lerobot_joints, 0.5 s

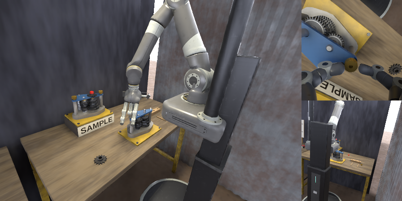R joints 8 25 31 139 -40 27 -79, 387 124 171, 0 -1 -100, -55 84 -1, 27, tips 0 -26 158, 30 124 157, 0 24 160, -30 124 157. Torso joints 872. Base. Camera -159 665 589, 56 -74 -37, -77 -63 9
{"j1.pos": 7.9, "j2.pos": 24.5, "j3.pos": 30.8, "j4.pos": 138.5, "j5.pos": -39.9, "j6.pos": 27.5, "j7.pos": -78.9, "grip.pos": 18, "thumb_x.pos": 0.0, "thumb_y.pos": -26.3, "thumb_z.pos": 158.0, "index_x.pos": 30.3, "index_y.pos": 124.5, "index_z.pos": 156.9, "middle_x.pos": 0.0, "middle_y.pos": 23.9, "middle_z.pos": 160.2, "ring_x.pos": -30.3, "ring_y.pos": 124.4, "ring_z.pos": 157.2, "t1.pos": 871.8, "forward.pos": 0.0, "left.pos": 0.0, "turn_left.pos": 0.0}

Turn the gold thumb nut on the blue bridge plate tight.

{"j1.pos": 15.8, "j2.pos": 26.8, "j3.pos": 39.4, "j4.pos": 138.7, "j5.pos": -49.1, "j6.pos": 30.3, "j7.pos": -112.4, "grip.pos": 13, "thumb_x.pos": 0.0, "thumb_y.pos": -23.7, "thumb_z.pos": 157.7, "index_x.pos": 30.3, "index_y.pos": 123.9, "index_z.pos": 157.1, "middle_x.pos": 0.0, "middle_y.pos": 18.3, "middle_z.pos": 159.4, "ring_x.pos": -30.3, "ring_y.pos": 124.6, "ring_z.pos": 157.6, "t1.pos": 871.9, "forward.pos": 0.0, "left.pos": 0.0, "turn_left.pos": 0.0}
